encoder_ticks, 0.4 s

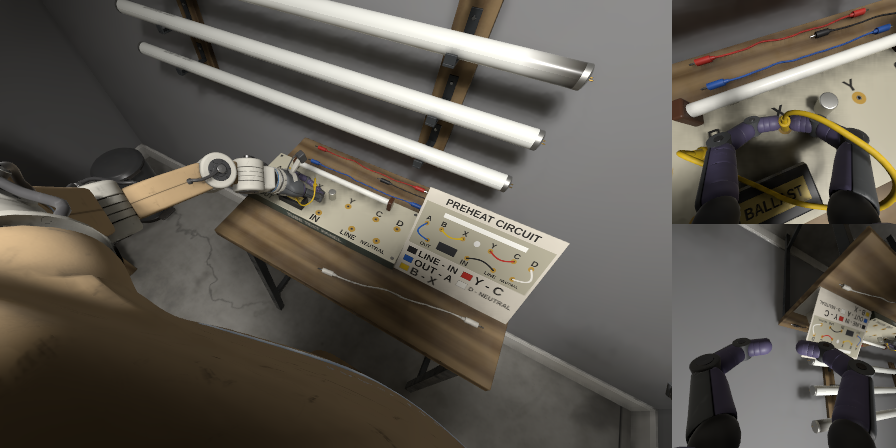R joints 85 94 -103 139 -36 -22 5, 344 -348 988, 58 27 -77, -42 91 0, 25, tips 0 -21 130, 0 20 130. L joints 17 43 -30 78 -26 -16 136, 511 353 807, 69 -25 -68, -34 -94 0, 6, tips 0 12 129, 0 -10 130. Torso joints 563. Base. Head 31 56. Camera 77 35 1420, 48 28 -83, 51 -86 0
3012,3121,879,3632,1639,1795,2106,25,0,-21,130,0,20,130,2241,2534,1703,2931,1757,1870,3601,6,0,12,129,0,-10,130,563,0,0,2048,2396,2686

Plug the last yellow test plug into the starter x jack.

3012,3121,879,3632,1639,1795,2106,25,0,-21,131,0,21,131,2241,2534,1704,2934,1755,1868,3603,25,0,21,131,0,-20,131,563,0,0,2048,2396,2686
